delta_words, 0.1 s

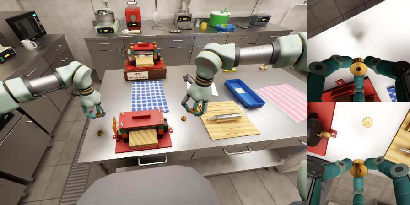R 178 412 366, 0 100 0, 100 0 -6, 24, tips 0 -20 145, 17 9 146, -18 10 146. L -290 491 410, 0 100 -1, -21 1 98, 23, tips 0 19 146, 16 -10 146, -18 -10 146. Base. Head -7 45. Camera 571, 0 71 71, 100 0 0

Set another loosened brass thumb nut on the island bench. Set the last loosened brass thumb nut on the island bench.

R right 1 down 44 away 1 cw 32 tipright 1 close 15t500511495i485492493m514491493 L down 52 away 1 tipaway 1 cw 4 close 15t500488494i486507493m516509492 B500500500
